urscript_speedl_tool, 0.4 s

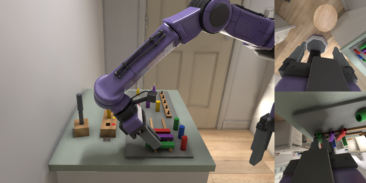R 64 386 512, 64 77 2, -3 0 100, 17. L 257 256 259, 0 100 0, -58 0 82, 94. Camera 421, 1 40 92, 100 -3 0

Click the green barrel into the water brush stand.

speedl(in_tool([-0.041, 0.032, -0.088, 0.00, 0.54, 0.00]), a=5) # right
rq_move(255) # right
speedl(in_tool([0.000, 0.000, 0.000, 0.00, 0.00, 0.00]), a=5) # left
rq_move(0) # left
